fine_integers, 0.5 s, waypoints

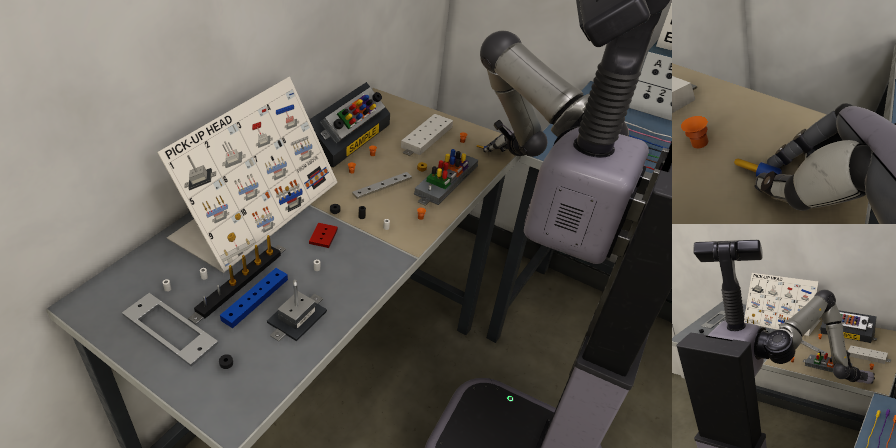R 361 -455 862, 71 1 -71, 2 -100 0, 1, tips 13 30 105, 13 49 107, 5 37 55, -8 35 49. Base. Camera -48 1016 1833, 40 -64 -65, -85 -53 0
36108,-45453,86164,-28969,-223,-11994,57,1313,2957,10489,1305,4874,10656,545,3672,5492,-826,3477,4907,0,0,0

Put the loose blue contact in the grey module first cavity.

36342,-44753,94333,-29195,-111,-11566,0,1343,3618,10287,1411,4034,10448,544,3751,5522,-829,3553,4939,-16,-8,-4
